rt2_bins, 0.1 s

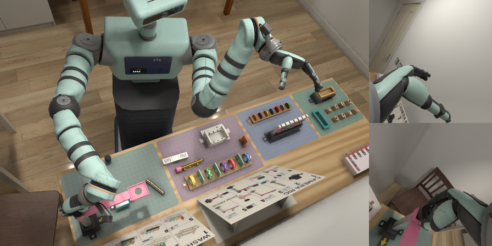R 656 -257 258, 0 -2 -100, 7 -100 2, 29, tips 13 18 105, 18 60 106, 3 59 106. L 492 348 659, 99 -6 -12, -7 -100 -3, 81, tips 13 10 103, 18 -89 104, 3 -89 105. Base. Camera 854 -73 1172, -46 19 -87, 13 98 14

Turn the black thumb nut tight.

0 128 127 128 128 128 162 157 128 128 128 128 128 128 128 128 128 128 128 128 128 128 128 0 128 128 128 128 128 128 128 128 128 128 128 128
